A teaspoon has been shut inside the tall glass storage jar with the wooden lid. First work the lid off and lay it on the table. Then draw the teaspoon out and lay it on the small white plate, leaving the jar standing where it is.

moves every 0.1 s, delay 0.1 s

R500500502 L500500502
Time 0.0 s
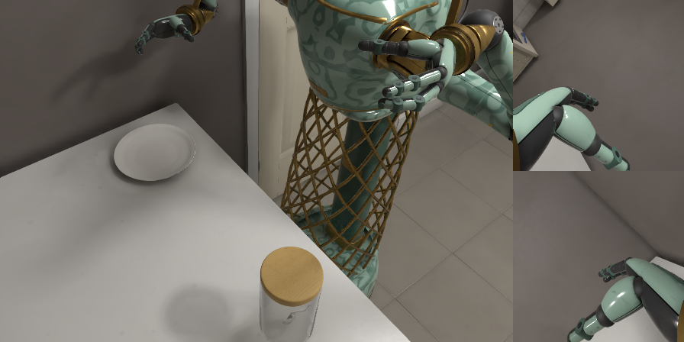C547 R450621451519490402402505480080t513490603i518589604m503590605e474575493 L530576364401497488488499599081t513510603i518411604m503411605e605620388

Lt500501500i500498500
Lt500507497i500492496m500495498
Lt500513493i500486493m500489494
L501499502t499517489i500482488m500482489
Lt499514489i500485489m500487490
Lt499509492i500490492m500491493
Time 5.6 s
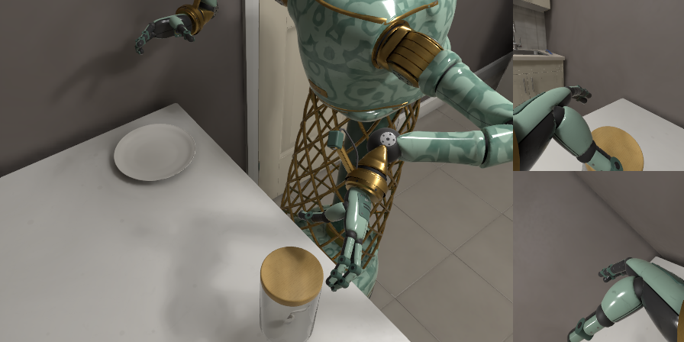C547 R450621451519490402402505480080t513490603i518589604m503590605e474575493 L515649346423559475477510597081t513527593i517395594m503395595e598618382

L487526498i500499500m500499500e467469484
L489518498t500496502i500504502m500503501e467475487
L491511500t500501500i500501501m500501501e476488492
L496505501t500496502i500504502m500503501
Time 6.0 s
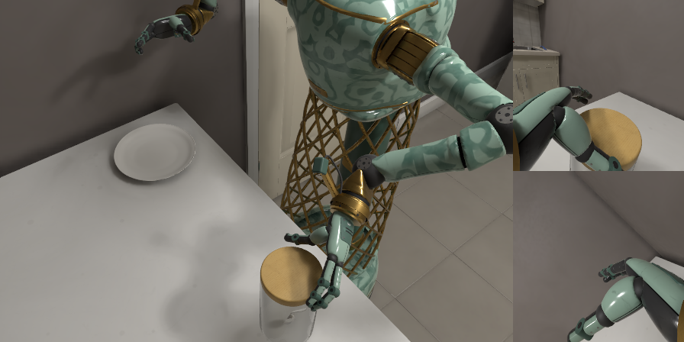C547 R449621451519489402402505480080t513490603i518589604m503590605e473575493 L510658345423559476478510597081t513524595i517398595m503397596e586609377

L500501501t500487506i500509504m500506502
Lt500499500i500501500m500501500
R501500501 L501499501t500503498i500496498m500497499
Lt499508496m500496499
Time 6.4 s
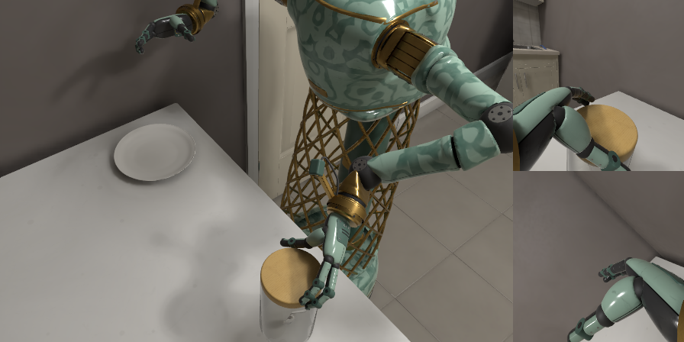C547 R450621451519489402402505480080t513490603i518589604m503590605e474575493 L510658345423559476478510597081t513522596i517400597m503398597e585609376

Lt499506497
Li500501501m500502501
Lt500495504i500510507m500511507
L501498501t501489507i500512508m500512508
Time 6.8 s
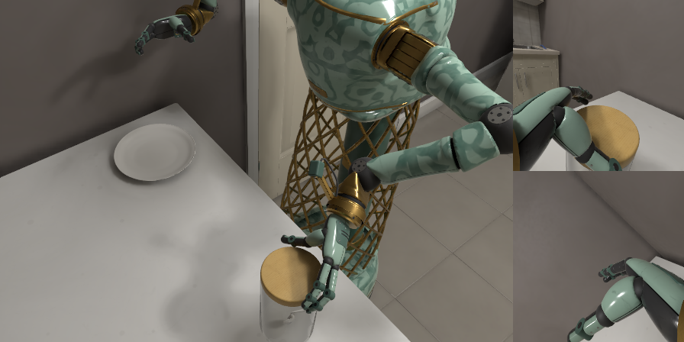C547 R450621450519490402402505480080t513490603i518589604m503590605e474575493 L509659345423559476478510597081t512526594i517399597m503399598e585609376

Lt501489507i500513508m500511507
Li500507504m500510504
Lt500504498i500506503m500500499
Lt500504497i500502501m500502501
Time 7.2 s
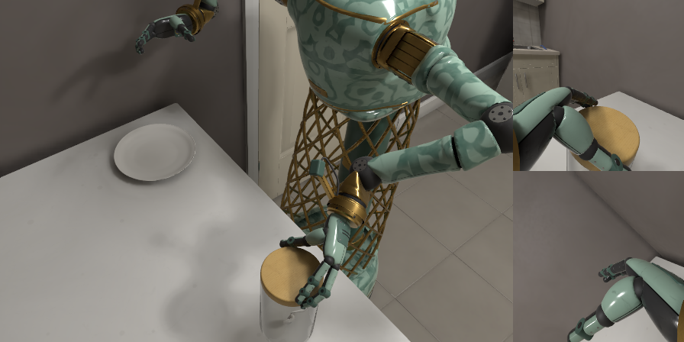C547 R450621451519489402402505480080t513490603i518589604m503590605e474575493 L510658345423559476477510597081t513518600i517411604m503407604e585609376

L500500501t499496501i500506502m500505501
Lt500486505i500511503m500508502
Lt500482506i500514503m500509501
Lm500510501
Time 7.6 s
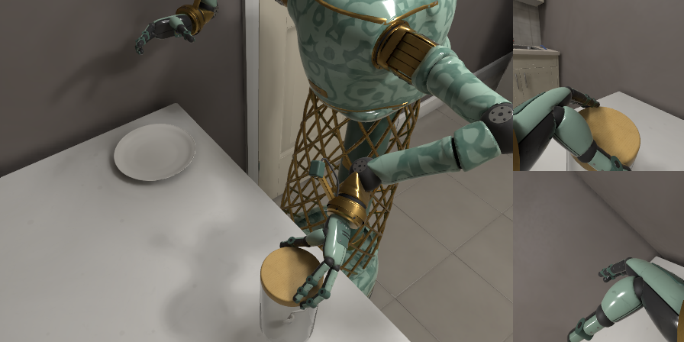C547 R450621451519489402402505480080t513490603i518589604m503590605e474575493 L510658345423559476478511597081t513515601i518418606m503408604e585609376

Lt500484504i499510502m501515502
Lt500483504i498509501m501519502
Lt499483503m501520501
L500498501
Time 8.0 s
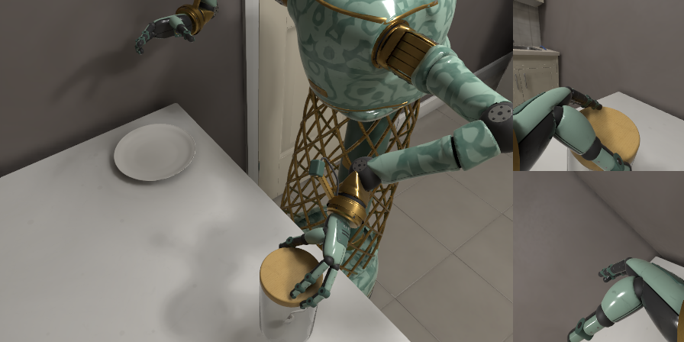C547 R450621451519489402402505480080t513490603i518589604m503590605e474575493 L509658345423559476478511597081t514514602i519422607m503408604e585609376

L500496501
L500492501
L501488502
L500482504500501500500i499502500m503520502
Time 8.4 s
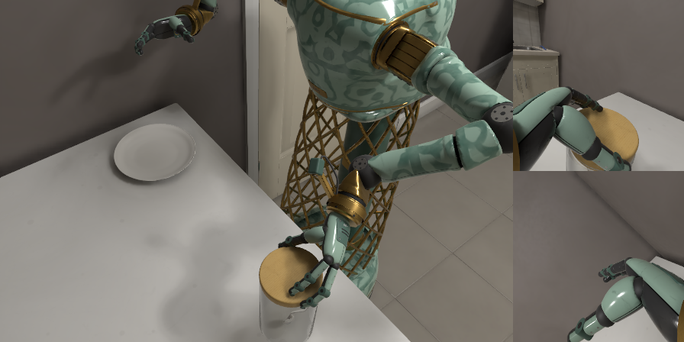C547 R450621450519490402402505480080t513490603i518589604m503590605e474575493 L509655345423559476478510597081t514512602i518426608m501407604e587609377

L496475505
L483478512500501501500
L467487522499503502500t498485503m503522502
L456497529499504502500
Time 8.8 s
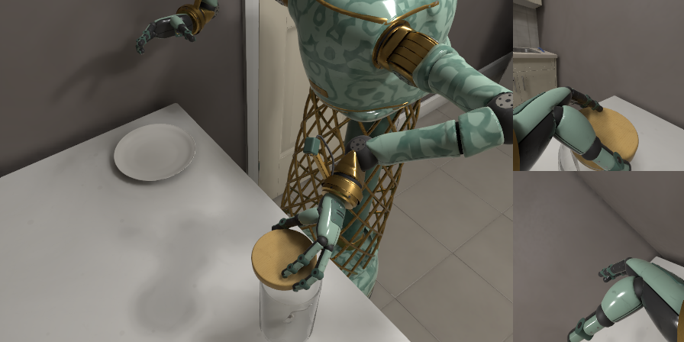C547 R450621451519490402402505480080t513490603i518589604m503590605e474575493 L502647350421558478480511597081t514512602i518425607m502407604e580602376

L453504532499504502500
L456513531500505502500
L461523529500505503500
L470535523500504503500
